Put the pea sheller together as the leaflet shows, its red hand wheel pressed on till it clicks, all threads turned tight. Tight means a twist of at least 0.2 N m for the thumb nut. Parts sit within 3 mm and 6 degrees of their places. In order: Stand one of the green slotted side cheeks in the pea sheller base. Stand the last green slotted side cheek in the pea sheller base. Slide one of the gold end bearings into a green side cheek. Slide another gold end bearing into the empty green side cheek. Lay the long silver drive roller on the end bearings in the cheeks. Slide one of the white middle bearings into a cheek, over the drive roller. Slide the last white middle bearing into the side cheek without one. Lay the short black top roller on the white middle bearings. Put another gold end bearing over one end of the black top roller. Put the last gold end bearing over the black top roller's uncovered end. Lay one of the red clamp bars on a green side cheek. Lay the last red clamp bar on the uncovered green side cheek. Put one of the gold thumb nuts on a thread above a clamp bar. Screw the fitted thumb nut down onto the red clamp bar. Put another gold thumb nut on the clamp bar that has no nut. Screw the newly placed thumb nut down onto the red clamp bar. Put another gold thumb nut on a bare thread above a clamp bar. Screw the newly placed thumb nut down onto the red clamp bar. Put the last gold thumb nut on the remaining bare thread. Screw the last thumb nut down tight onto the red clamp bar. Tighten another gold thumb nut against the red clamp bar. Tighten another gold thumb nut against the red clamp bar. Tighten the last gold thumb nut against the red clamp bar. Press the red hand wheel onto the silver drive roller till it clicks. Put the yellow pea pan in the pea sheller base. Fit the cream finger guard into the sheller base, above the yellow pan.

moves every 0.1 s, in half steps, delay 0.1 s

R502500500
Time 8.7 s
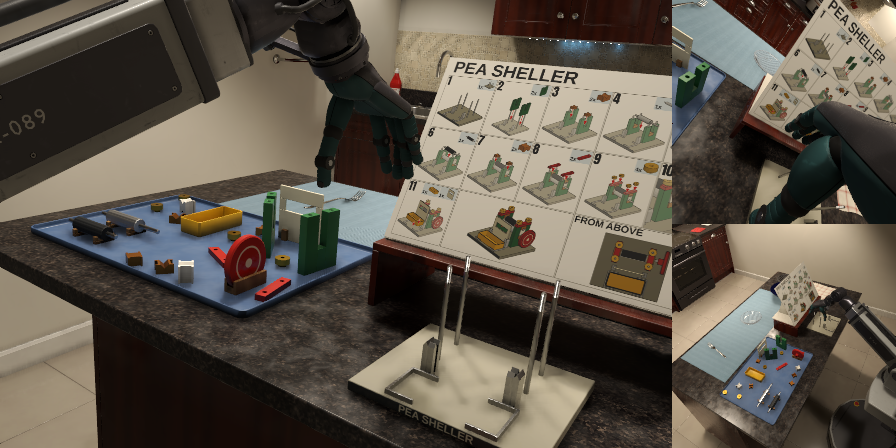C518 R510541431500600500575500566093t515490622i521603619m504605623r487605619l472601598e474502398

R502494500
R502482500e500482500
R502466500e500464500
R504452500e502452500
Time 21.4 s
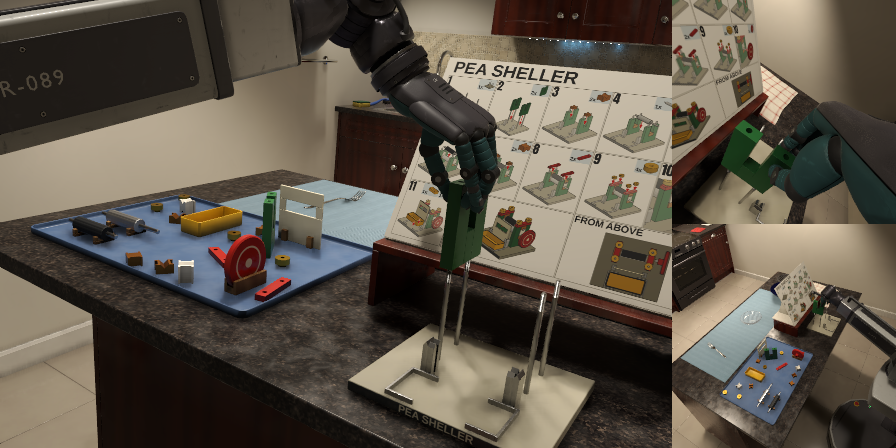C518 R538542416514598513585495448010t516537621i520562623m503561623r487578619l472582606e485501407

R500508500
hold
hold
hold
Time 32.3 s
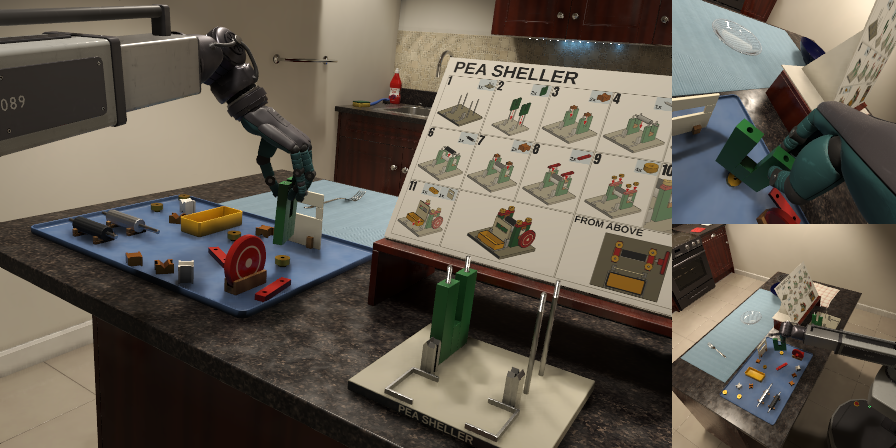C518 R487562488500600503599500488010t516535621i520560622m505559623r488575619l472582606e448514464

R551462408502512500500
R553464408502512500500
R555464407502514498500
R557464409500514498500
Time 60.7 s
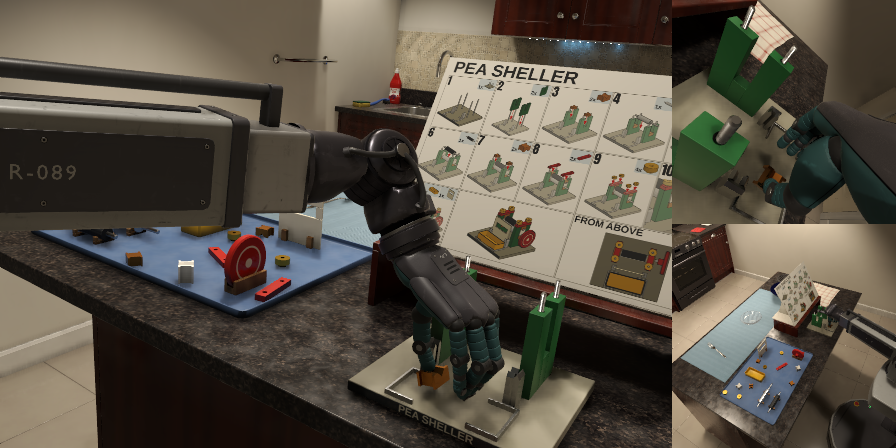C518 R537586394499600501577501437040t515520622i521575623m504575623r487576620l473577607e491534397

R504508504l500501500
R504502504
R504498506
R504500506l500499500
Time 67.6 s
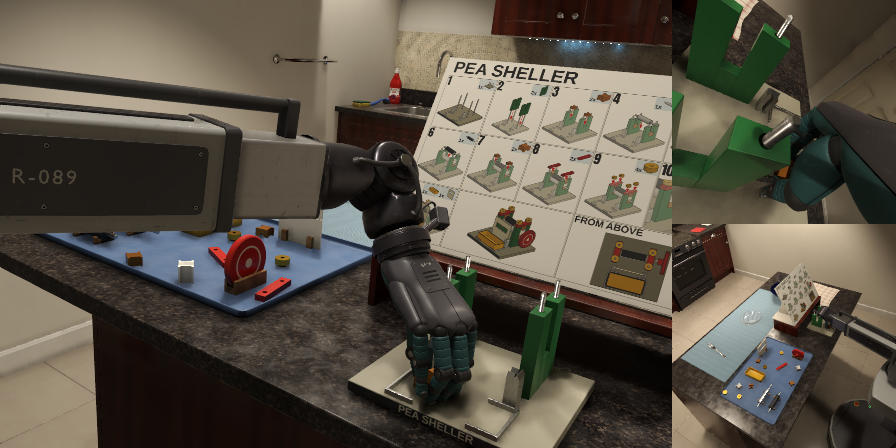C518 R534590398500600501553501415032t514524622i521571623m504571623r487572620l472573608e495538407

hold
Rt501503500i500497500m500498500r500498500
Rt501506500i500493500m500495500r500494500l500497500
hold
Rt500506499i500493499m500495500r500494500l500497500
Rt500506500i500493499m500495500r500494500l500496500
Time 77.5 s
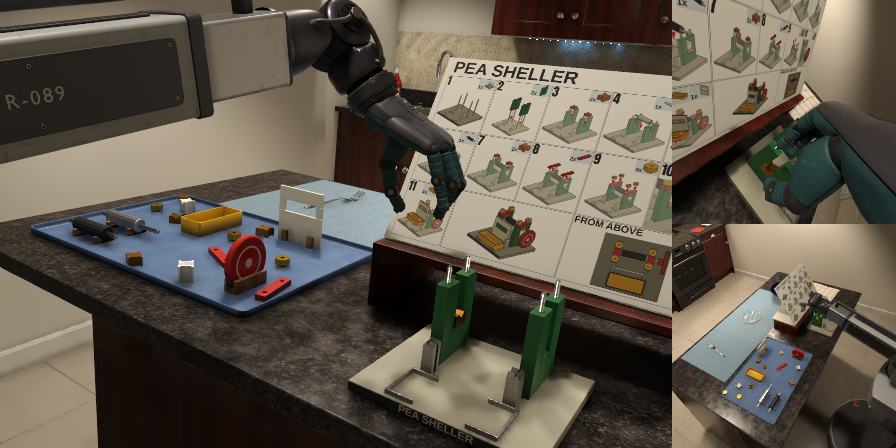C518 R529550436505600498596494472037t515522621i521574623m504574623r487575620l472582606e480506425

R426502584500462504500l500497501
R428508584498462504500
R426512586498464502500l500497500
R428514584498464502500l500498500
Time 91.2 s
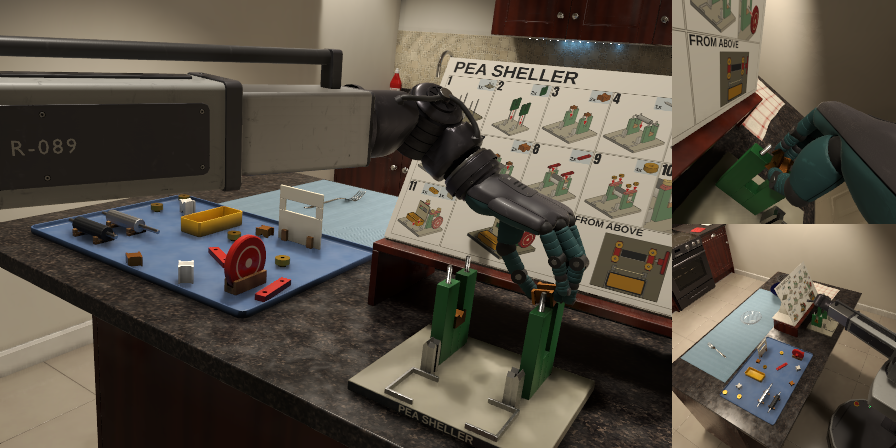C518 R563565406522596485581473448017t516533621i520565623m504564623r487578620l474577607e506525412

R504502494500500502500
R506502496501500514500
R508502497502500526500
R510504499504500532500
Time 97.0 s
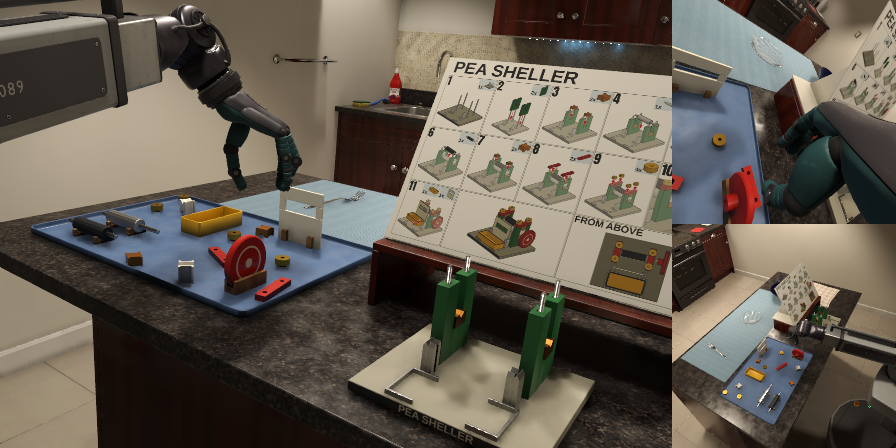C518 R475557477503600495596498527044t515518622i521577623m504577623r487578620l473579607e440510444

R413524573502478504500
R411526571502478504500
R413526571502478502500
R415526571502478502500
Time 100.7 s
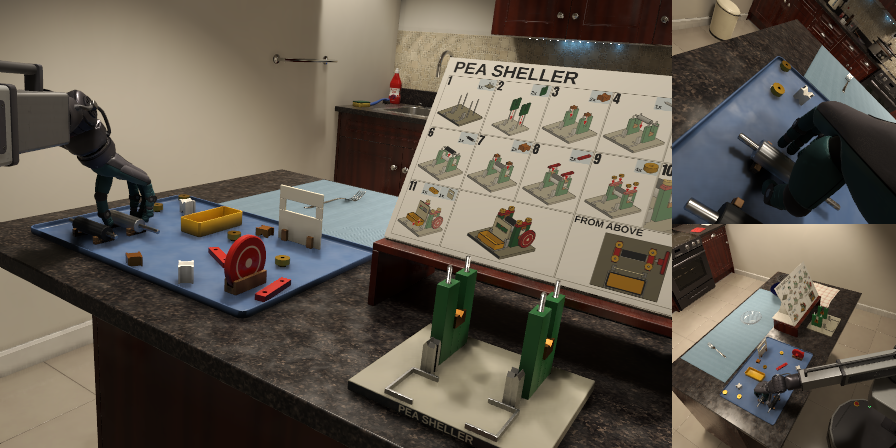C518 R408591531500600500558500581041t515519622i521575623m504575623r487576620l472574608e395539481

Rt500503500i500496500m500496500r500494500l500494500
Rt500503500i500496500m500496500r500494500
Rt499503500i500496500m500496500r500494500l500500499
Rt499504500i500496500m500496500r500494500l500498500
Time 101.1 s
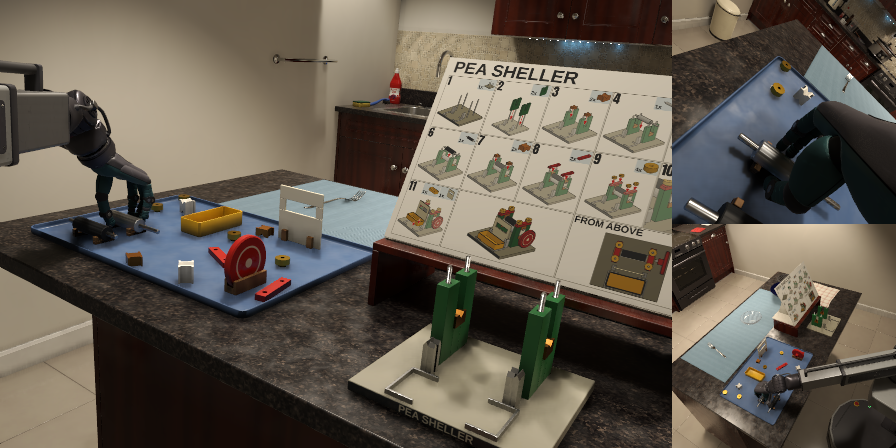C518 R408591531500600500558500581032t516523622i521570623m504570623r487568620l472565608e395539481

Rt500504500i500496500m500496500r500494500l500496500
Rt500504500i500496500m500496500r500494500l500497500
Rt500504500i501495500m500496500r500499500l500496500
Rt500499500i501495499m500496500l500496500
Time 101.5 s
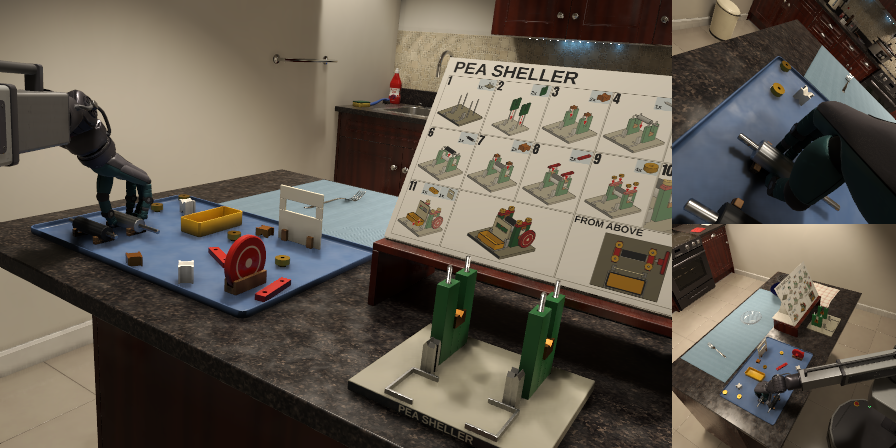C518 R408591531500600500558500581024t515526622i521565623m504565623r487564620l472562608e395539481

Rt501506499i500497500m500499500r501496499l500499500
Rt502520494i499491498m500496498r501494498l500501500
Rt504532486i499484495m500492496r501493498
Rt504535484i499481494m500490496r500493498
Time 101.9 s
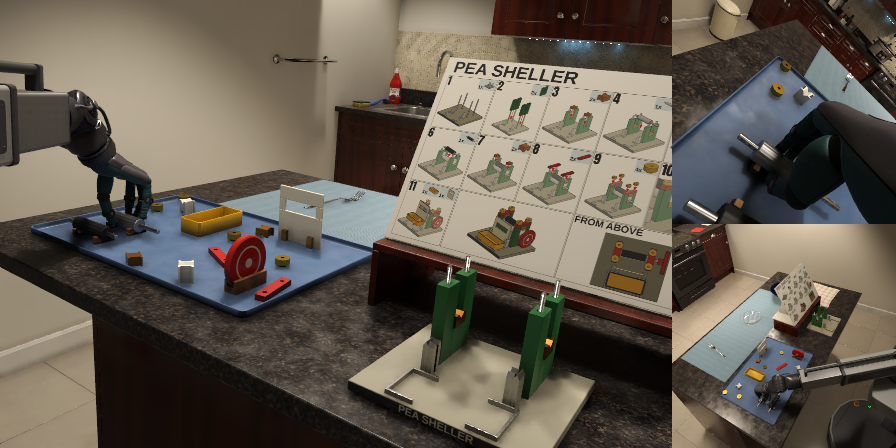C518 R408591531500600500558500581021t515528622i521564623m504564623r488564620l472561608e395539481

Rt504534484i499479494m500489496
Rr501492498l500499500
hold
hold
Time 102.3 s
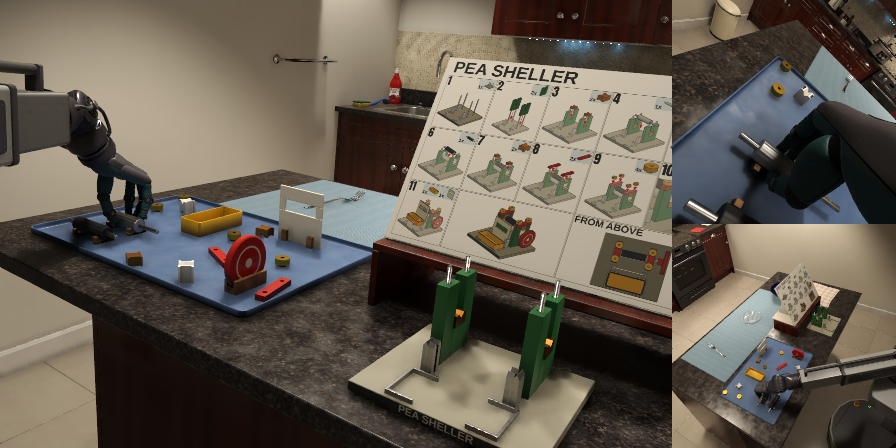C518 R408591531500600500558500581020t515529622i520563623m503564623r487563620l472561608e395539481

Ri500487497l500513500
hold
Rl500513500
Rl500512498
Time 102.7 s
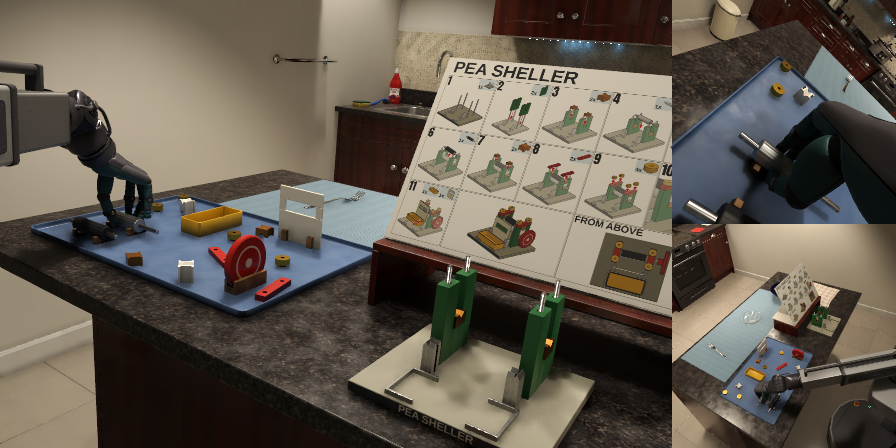C518 R408591531500600500558500581020t515529622i521564623m503564623r488563620l472572608e395539481

hold
Ri500489498
hold
hold
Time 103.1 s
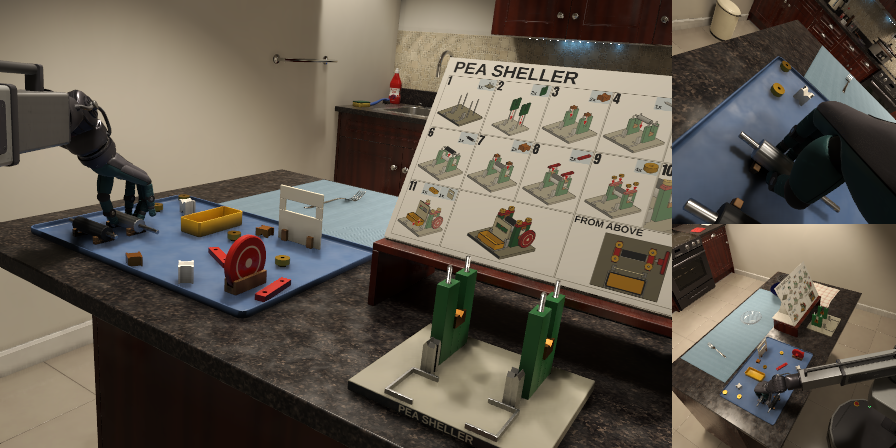C518 R408591531500600500558500582020t515529622i521564623m503564623r488563620l472582606e395539481

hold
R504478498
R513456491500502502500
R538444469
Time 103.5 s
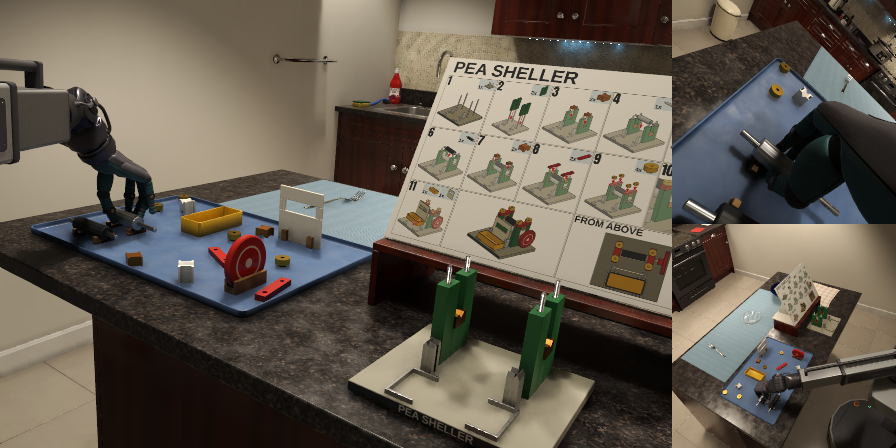C518 R408589531500600500558500581020t517530622i521565623m503564623r488562620l472582606e395538481

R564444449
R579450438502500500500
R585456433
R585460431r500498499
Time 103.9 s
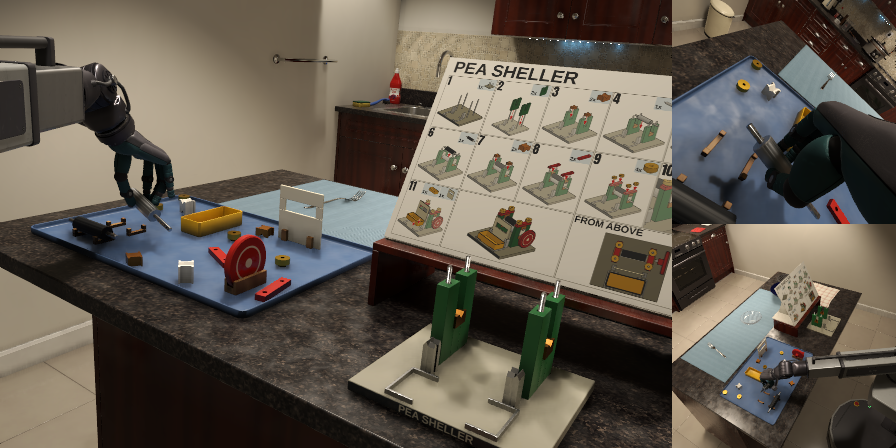C518 R421578520499600501559500581019t518531621i521566623m503564623r488558619l472582606e405529471

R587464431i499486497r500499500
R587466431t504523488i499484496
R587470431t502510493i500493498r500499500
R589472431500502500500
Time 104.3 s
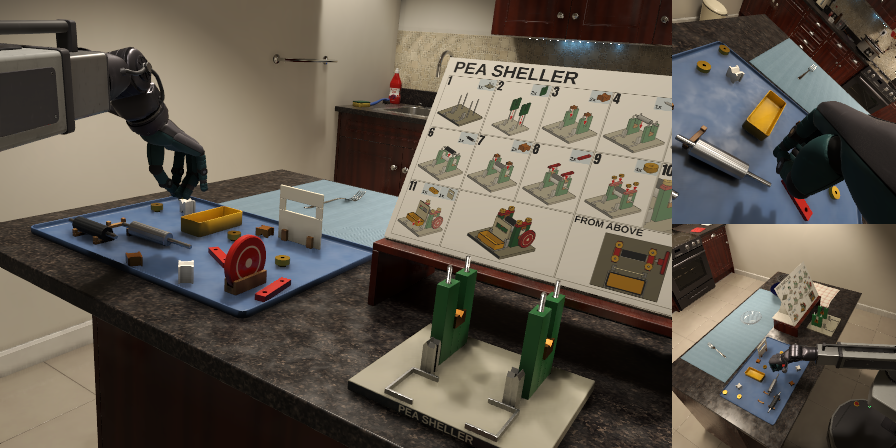C518 R439570506499600501558500581000t517552613i521560622m504554619r488556618l472582606e419522457

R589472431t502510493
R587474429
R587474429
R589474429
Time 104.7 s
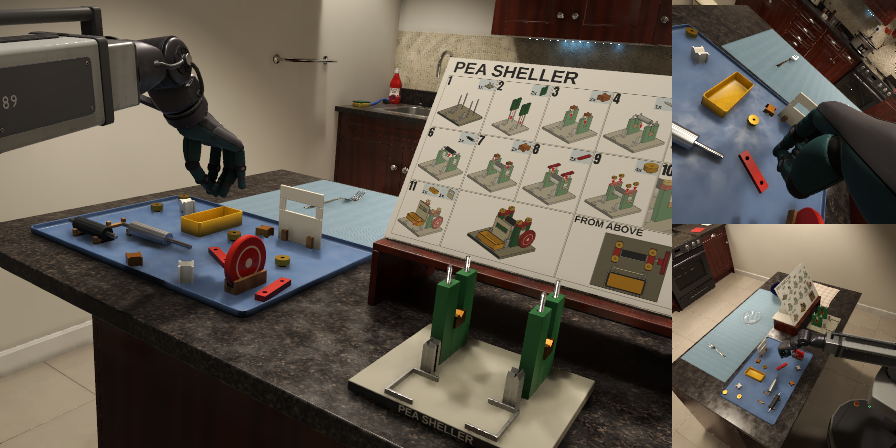C518 R456565491498600502559500581000t517554612i522560622m504554619r488556618l472582606e433518444

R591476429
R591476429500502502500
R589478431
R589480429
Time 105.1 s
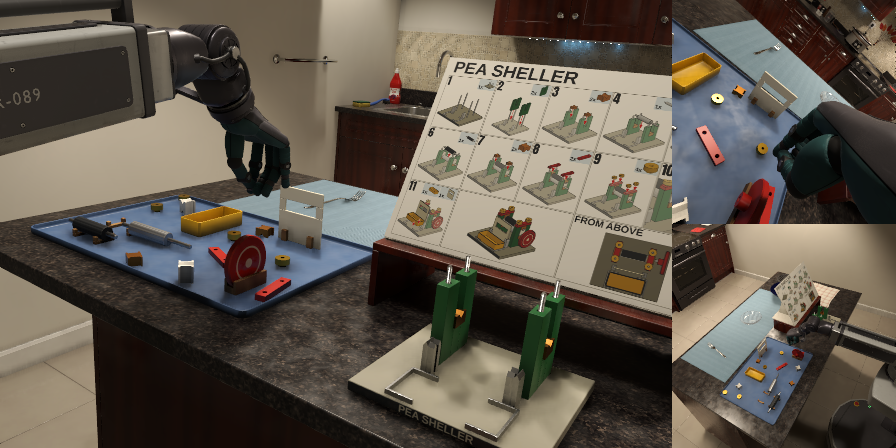C518 R475559476497600502559500580000t517554612i522560622m504554619r488556618l472582606e448514431

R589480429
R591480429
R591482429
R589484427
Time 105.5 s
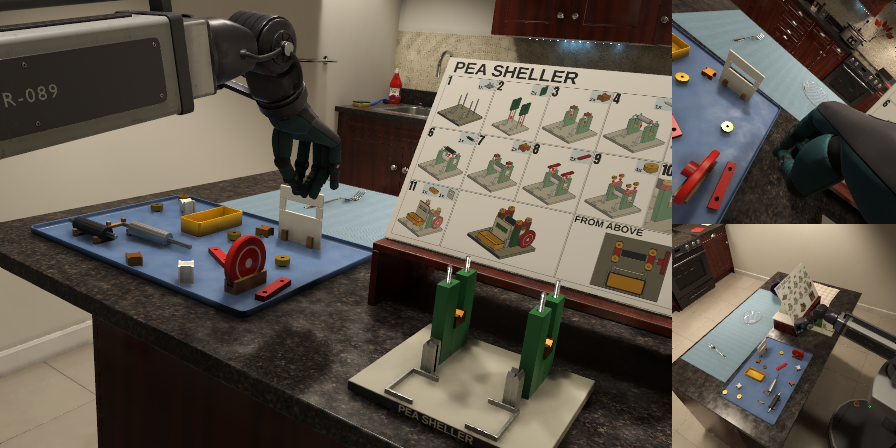C518 R493555461497600502559500580000t517554612i522560622m504554619r488556618l472582606e462510419

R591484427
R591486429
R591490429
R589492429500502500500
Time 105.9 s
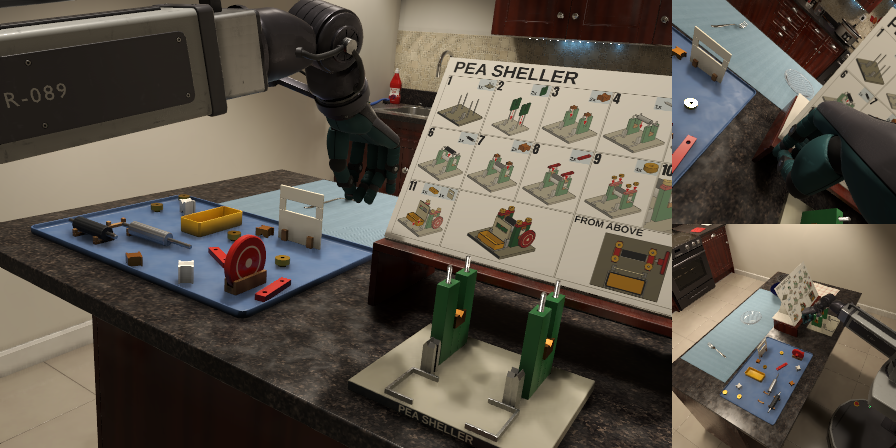C518 R511552447497600502559500581000t517554612i522560622m504554619r488556618l472582606e477507408

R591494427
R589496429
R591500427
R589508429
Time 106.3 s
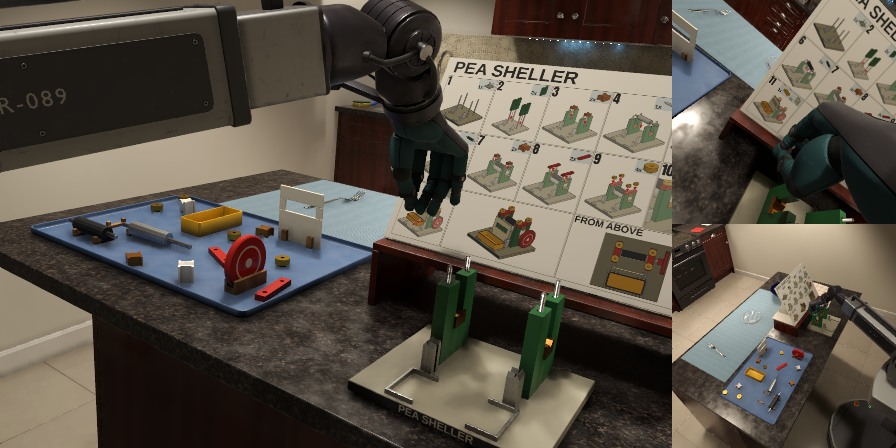C518 R529551431497600503560500580000t517554612i522560622m504554619r488556618l472582606e493506396

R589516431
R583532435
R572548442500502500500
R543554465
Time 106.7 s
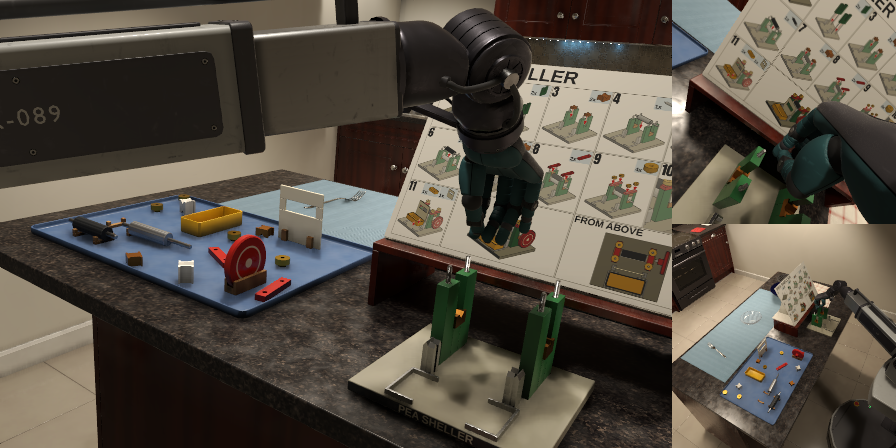C518 R547556417497600503560500580000t517554612i522560622m504554619r488556618l472582606e510508385

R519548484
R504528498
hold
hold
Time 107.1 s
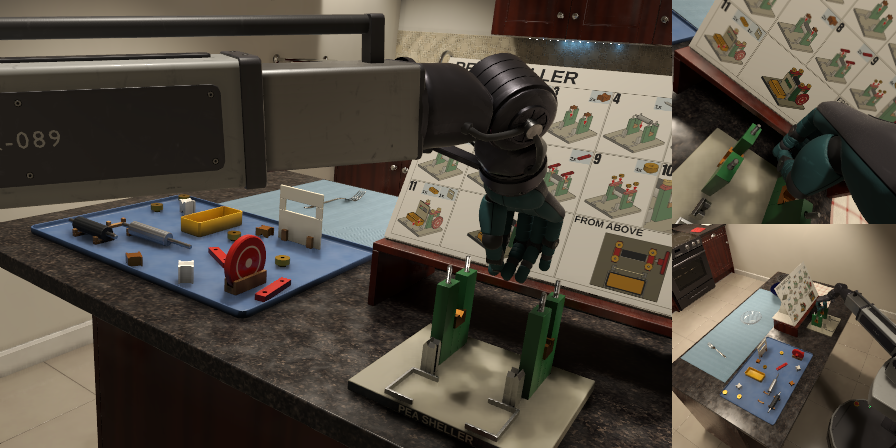C518 R551564414496600503560500580000t517554612i522560622m504554619r488556618l472582606e515516381

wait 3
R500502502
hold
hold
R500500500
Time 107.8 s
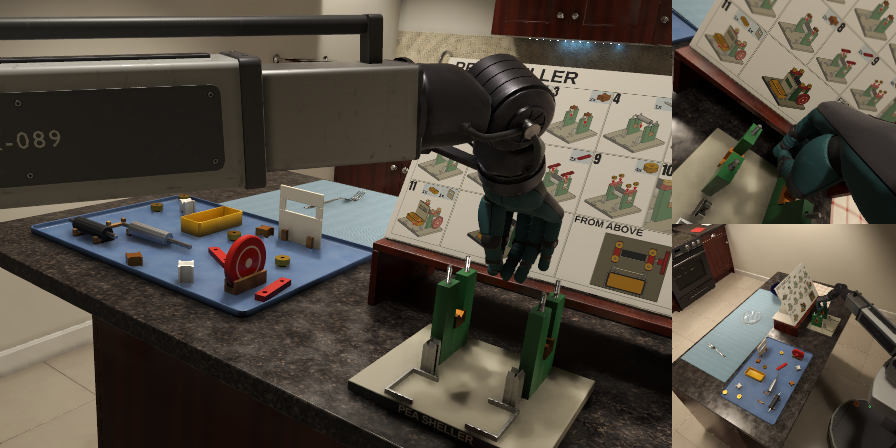C518 R551564414497600503560500580000t517554612i522560622m504554619r488556618l472582606e515516382

hold
R500496502t499487508i499502501m500509504r499508501l501484501
R494482506t498475510i499506501m500512504r499511501l501487501
R485464513500498500500t498473509i499509501m500514503r500510501l501494501
R462456533t499478504i500511500m500512501r500511500l500505500
R438456553500496500500t500485501i500511500m500512500r500512500l500509499
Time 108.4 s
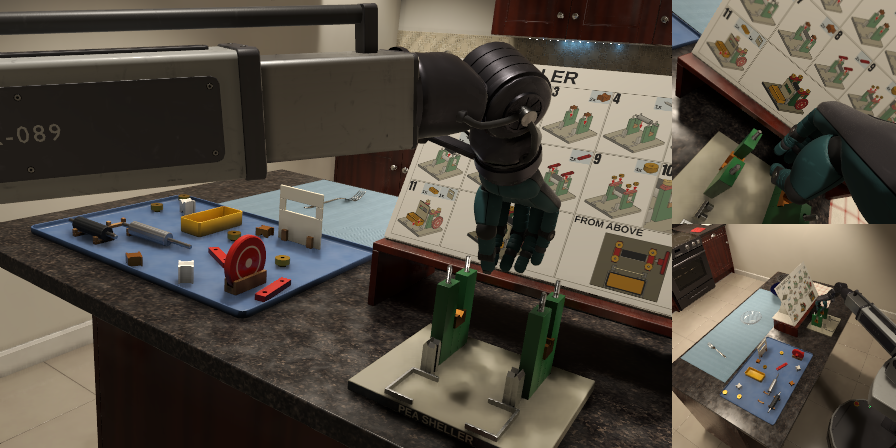C518 R549560415497600502560500580017t515533621i521566623m504565623r487565619l473570608e513513382

R421470566500496502500i500508499
R417484569t500495500i500504499
R417494571502498502500
R417498569502496502500
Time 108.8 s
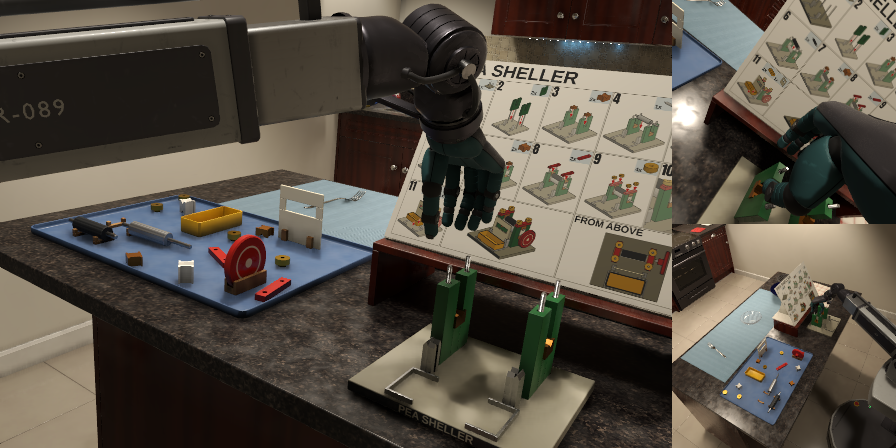C518 R534553427497600502558500581043t515519622i521576623m504577623r487577619l473579607e500508392

R415504569
R415508571
R415510571500498500500
R417512569500496500500
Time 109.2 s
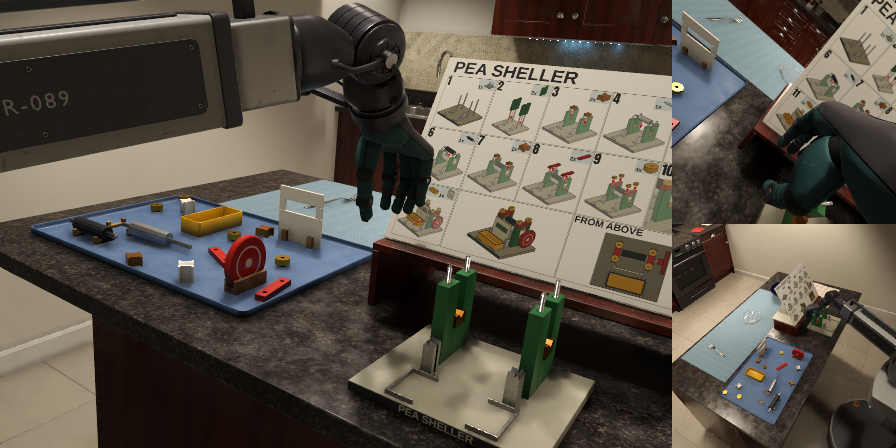C518 R516554442496600503557500582044t515518622i521577623m504577623r487577619l473579607e484509403

R417514569
R417516569502496502500
R415518569
R417518569
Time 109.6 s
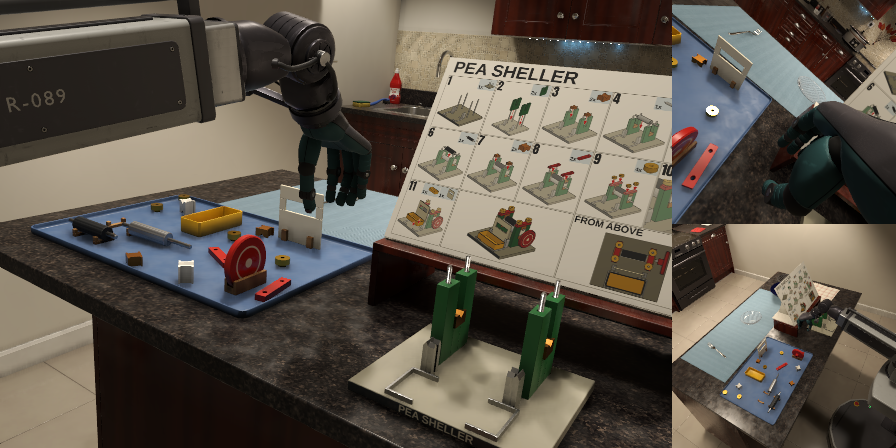C518 R498557456497600502555500583044t515518622i521577623m504577623r487577619l473579607e470511413

R417520569500498502500
R417520569500496502500
R417520569
R419522566502498502500
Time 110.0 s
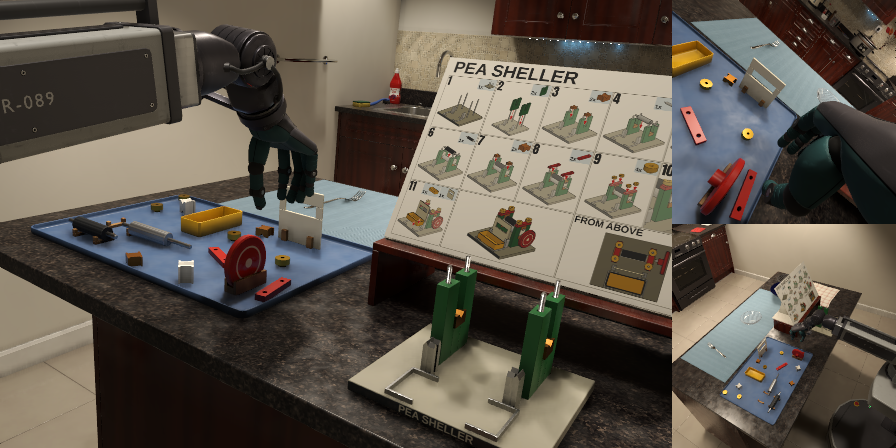C518 R480561471496600502554500584044t515518622i521577623m504577623r487577619l473579607e455514424

R419524566502498502500
R419524568502496502500
R419524568
R419526566
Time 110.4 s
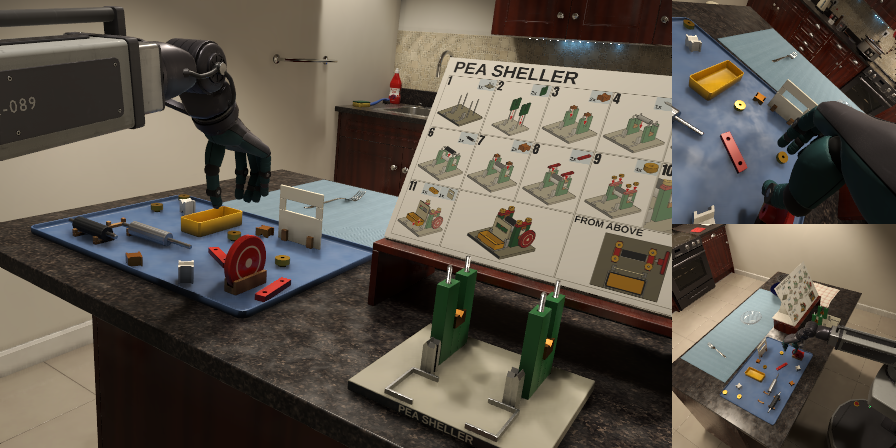C518 R463565485496600502553500585044t515518622i521577623m504577623r487577619l473579607e442518436

R419526564500498502500
R419528566500496502500
R419528566
R421530566502496502500
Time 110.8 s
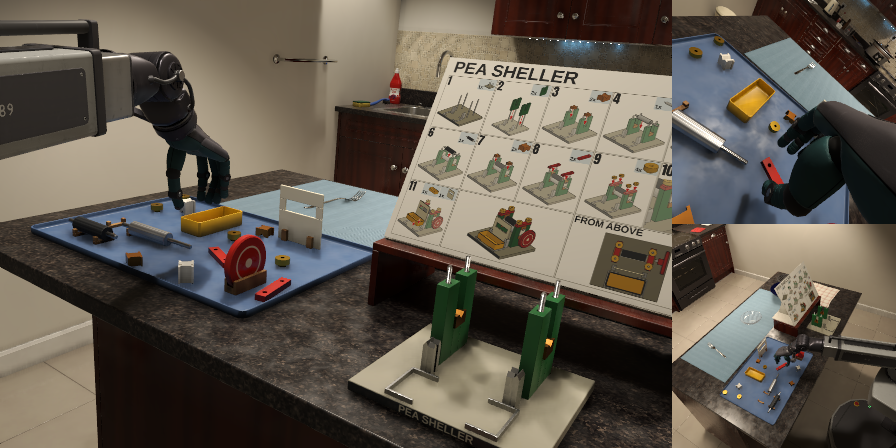C518 R445571499495600502551501586044t515518622i521577623m504577623r487577619l473579607e429522448

R423534564
R426534560500496502500
R443530547
R464524531
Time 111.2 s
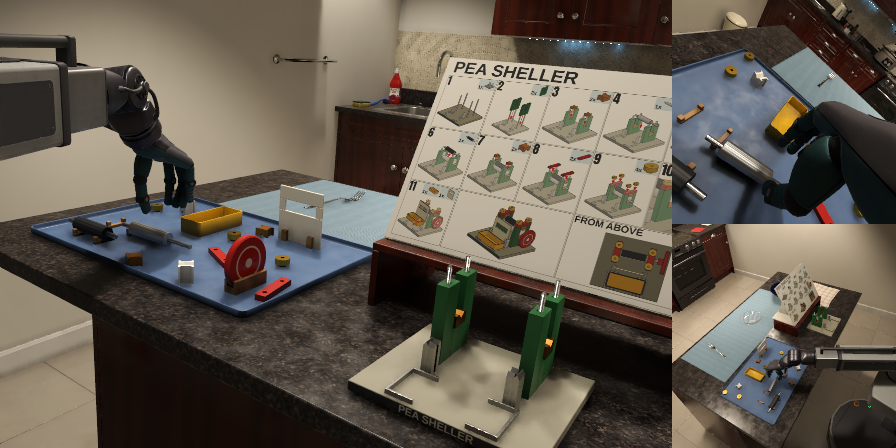C518 R428578512495600502549501587044t515518622i521577623m504577623r487577619l473579607e416528460

R485514515502498502500
hold
hold
R502500498500500500500
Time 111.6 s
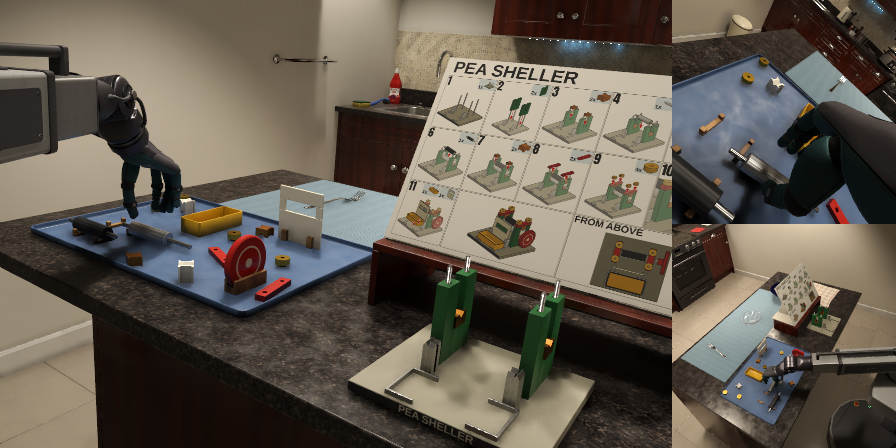C518 R423582517494600503548500588044t515518622i521577623m504577623r487577619l473579607e412531464

R502500500
hold
hold
hold
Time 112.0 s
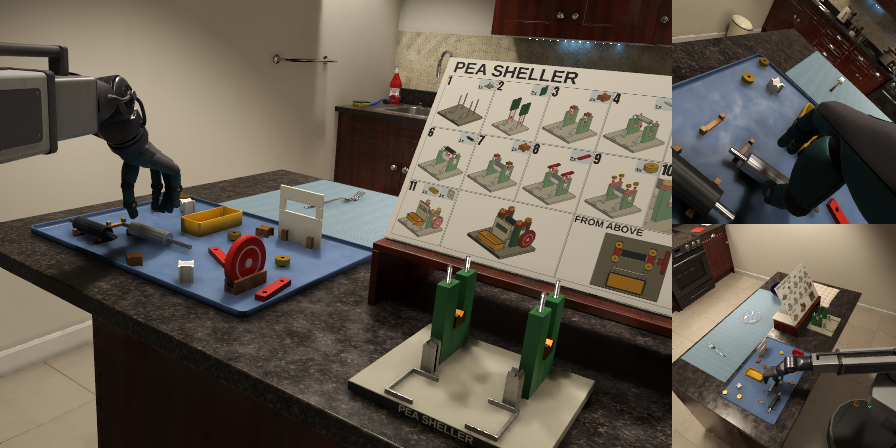C518 R423582517495600503548500588044t515518622i521577623m504577623r487577619l473579607e412531464

R504498498
hold
hold
R504500500
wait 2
R502514500
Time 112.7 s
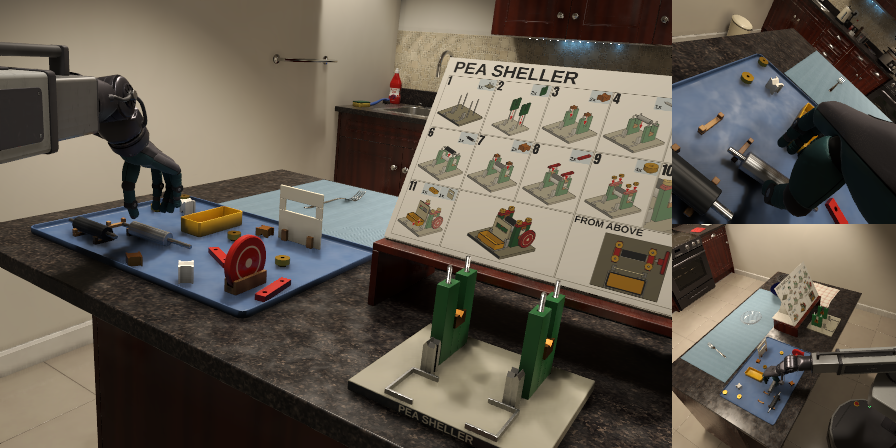C518 R423581516495600503548500588044t515518622i521577623m504577623r487577619l473579607e412531464

R502530500
R502538500
R502538500
R502534500
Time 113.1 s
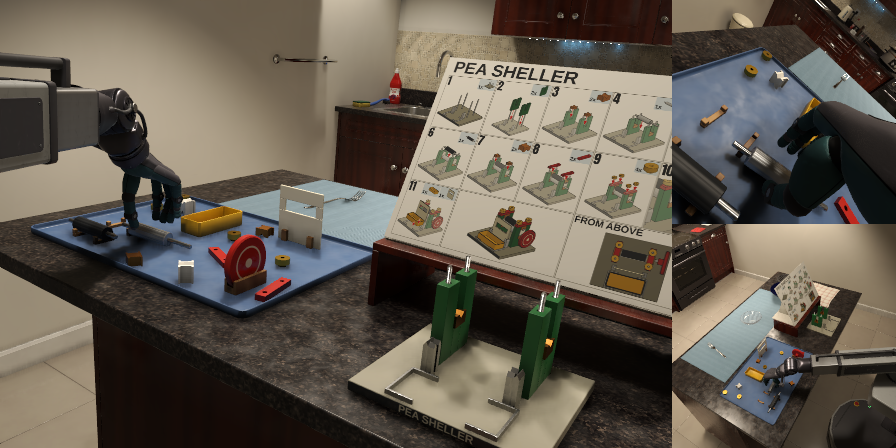C518 R423588516495600502548501588044t515518622i521577623m504577623r487577619l473579607e412535464

R502526500
R502514500
R502504500
hold
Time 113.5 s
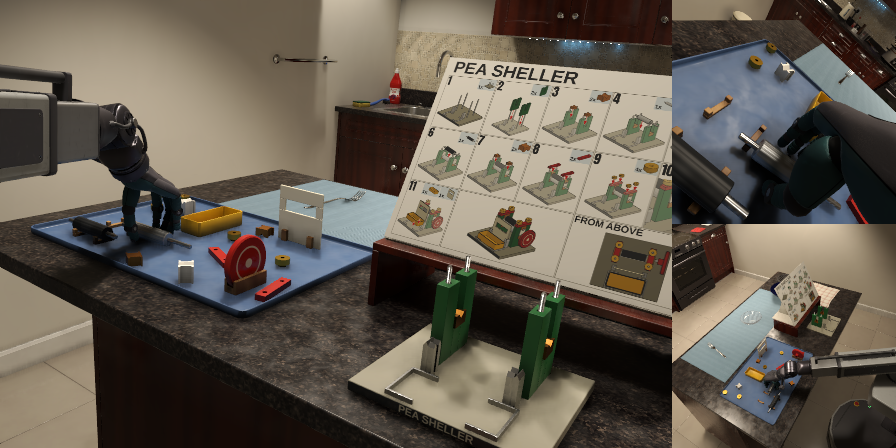C518 R423592517495600502548500588044t515518622i521577623m504577623r487577619l473579607e412540464

hold
Rt500505500i500497500m500497500r500496500l500497501
Rt500506500i500495500m500495500r500495500l500495501
Rt500506500m500495500r500495500
Rt500505500i500496500m500495500r500495500l500495500
Rt500504500i500496500m500495500r500495500l500496500
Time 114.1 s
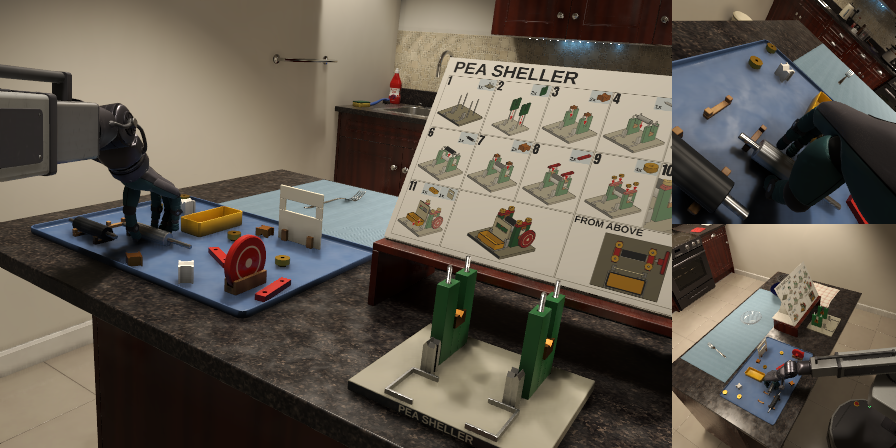C518 R423592517495600503548500588033t515524622i521572623m504572623r487572619l473574608e412540464

Rt500504500i500496500m500495500r500495500l500496500
Rt500504500i500496500m500495500r500495500l500494500
Rt500504500i500496500m500495500r500495500l500494500
Rt500499500i500496500m500498500r500497500l500495500
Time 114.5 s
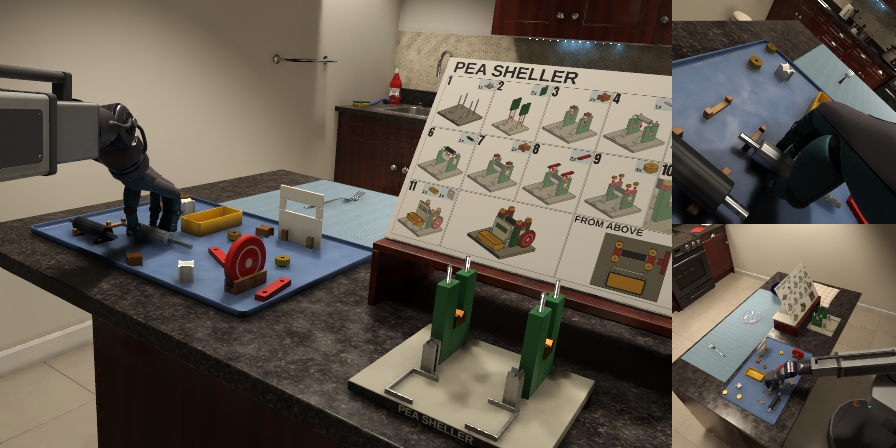C518 R423592517495600503548500588024t515528622i521567623m504567623r487566620l473568608e412540464

Ri500496500m500501500r500501500l500495500
Rt500507498i500498500m500498499r500498499l500497500
Rt502522493i500492498m500493498r500497499
Rt504533485i499485495m500490496r501495499
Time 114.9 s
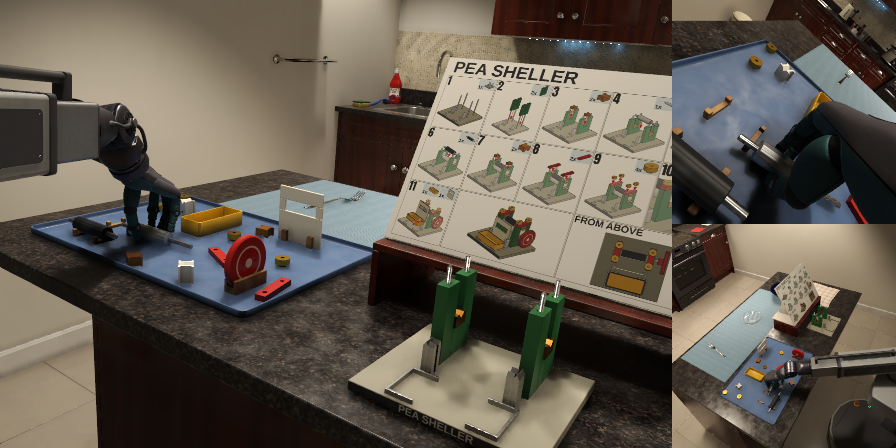C518 R423592517495600503548500588023t515528622i521565623m504566623r487566619l472562608e412540464

Rt504535483i499481494m501489496
Ri499480494m501488496r501495499
Ri500479494r500495498
Rt502532484m500487495r500494498
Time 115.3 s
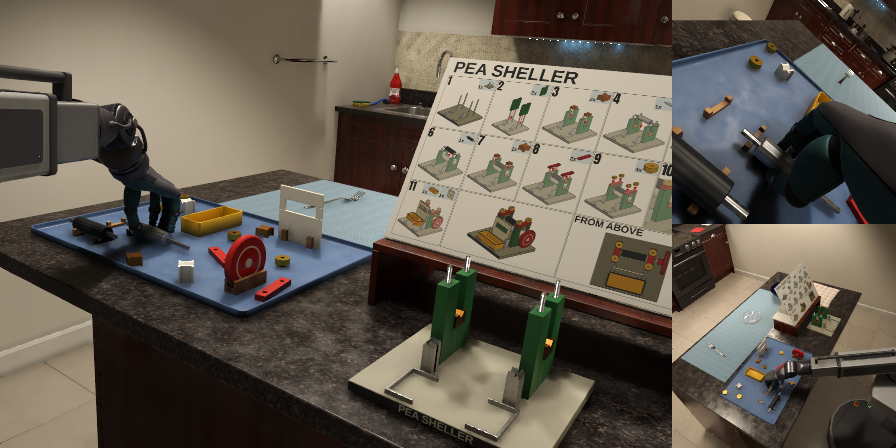C518 R423592517495600502548500588019t517532621i521566623m504565623r488565620l472562608e412540464

hold
Rr500496499
Ri499484496m501488495l500513500
hold
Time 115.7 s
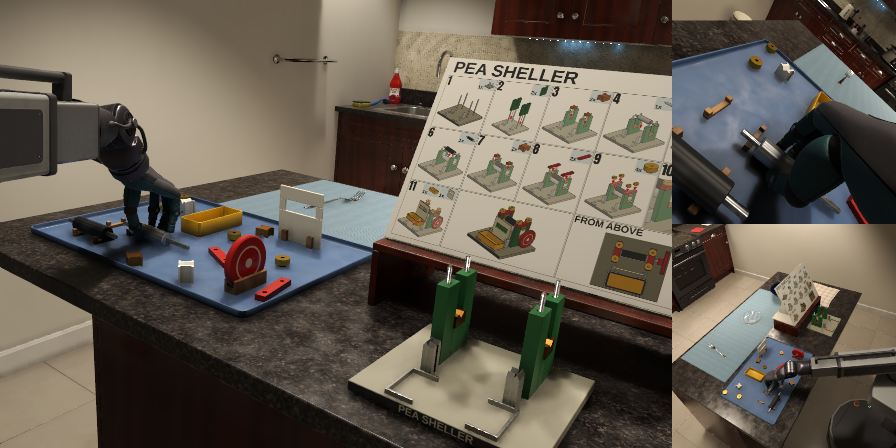C518 R423592517495600502548500588019t517531622i522566623m503565623r487564619l472562608e412540464

Rl501513499
Rl500510498
hold
hold
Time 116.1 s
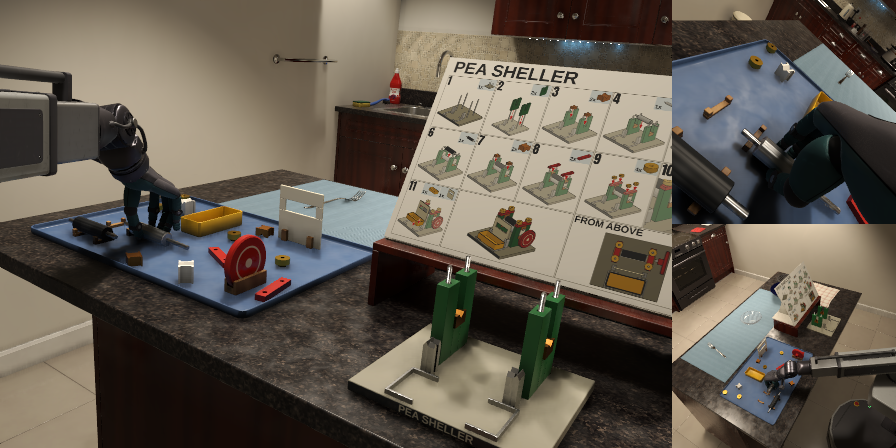C518 R423592517495600502548500588019t517531621i522566623m504565623r487565619l473579607e412540464

Rl501500500
hold
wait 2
R504476500
R510454495
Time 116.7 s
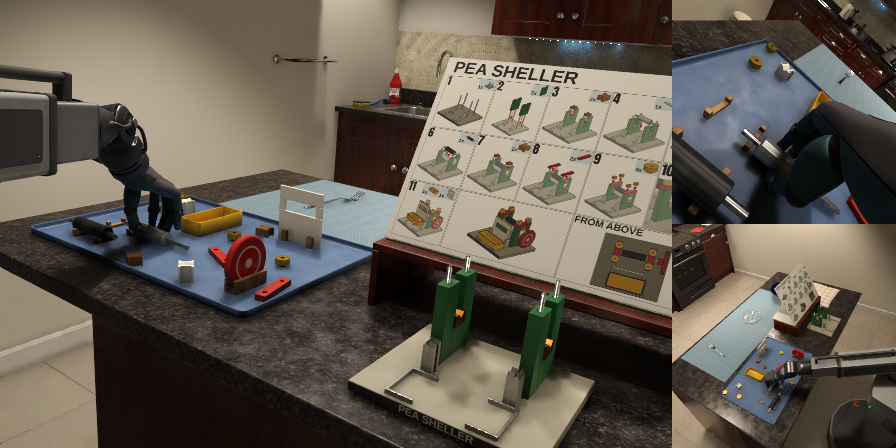C518 R423592517495600503548500588019t517532621i522566623m504565623r487565619l473581606e412540464

R534440473500502500500
R561438453500504500500
R577444438498504500500
R583450433
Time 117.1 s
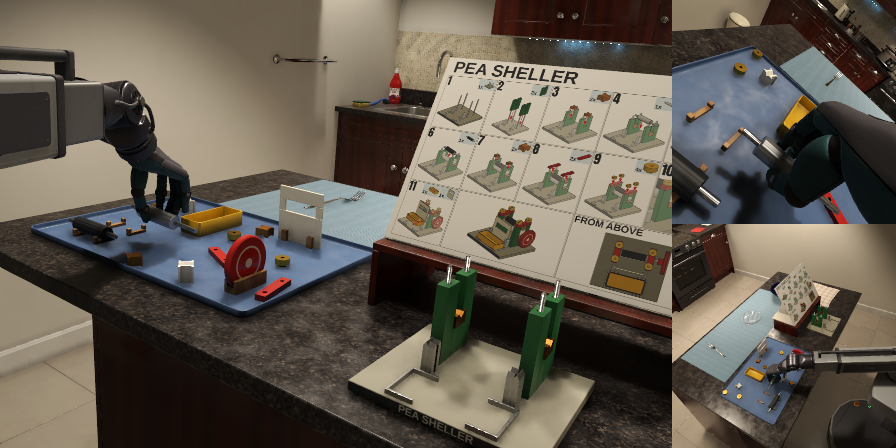C518 R429581512495600503549500587019t517532621i522566623m504565623r487565619l473580606e417531459

R587456431500502500500
R589460431500504500500
R591464431
R591466429
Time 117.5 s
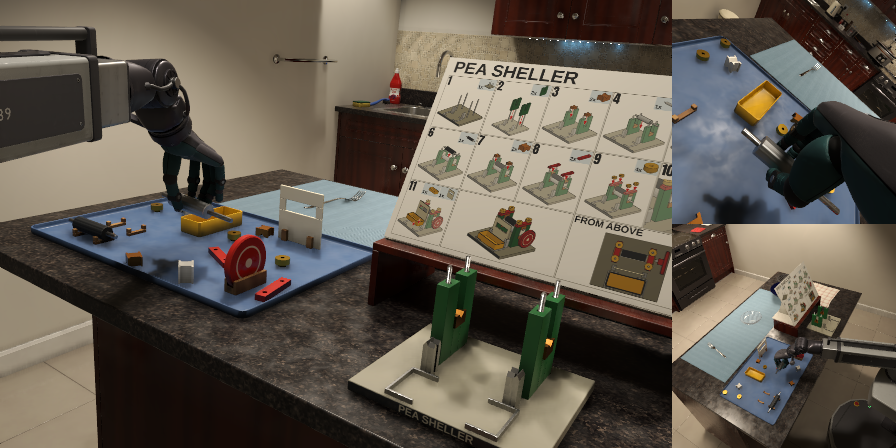C518 R446572498494600503551500586019t517532621i522566623m504565623r487565619l473580606e430523447

R591466429498502498500
R591468429498504498500
R591470429
R593470429500502500500
